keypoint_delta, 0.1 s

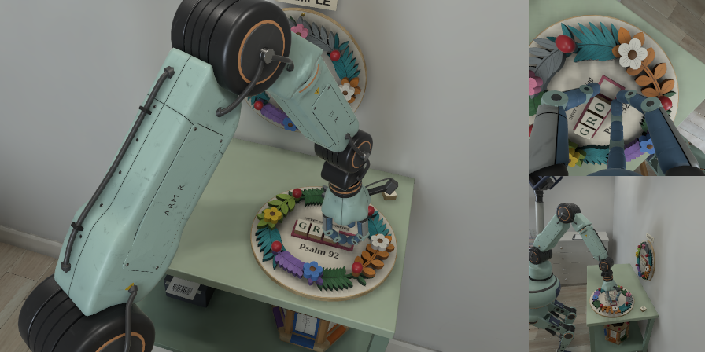R 198 764 672, 18 98 7, -28 12 -95, 19, tips 0 -36 147, 7 4 147, -8 4 147. Base. Camera 812, 3 67 74, 100 -4 0

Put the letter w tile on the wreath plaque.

R526483527488504493495501500t500500500i500500500m501500500 B500500500
